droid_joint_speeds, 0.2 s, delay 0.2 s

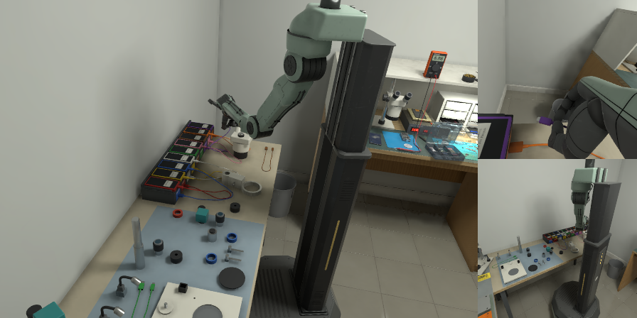R joints 66 29 64 -31 -67 78, 286 -666 832, 19 -18 -97, -68 -73 0, 0, tips 22 45 129, 25 63 131, 8 53 80, -13 50 72. Torso joints 693. Base. Camera 406 1177 1745, -9 -85 -52, -100 7 6

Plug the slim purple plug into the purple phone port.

[0.07, -0.06, 0.14, 0.33, 0.14, -0.44, 1.00, 0.000, 0.000, 0.000, 0.000, 0.000, 0.000, 0.000, 0.000, 0.000, 0.000, 0.000, 0.000, 0.000, 0.000, 0.000, 0.00]
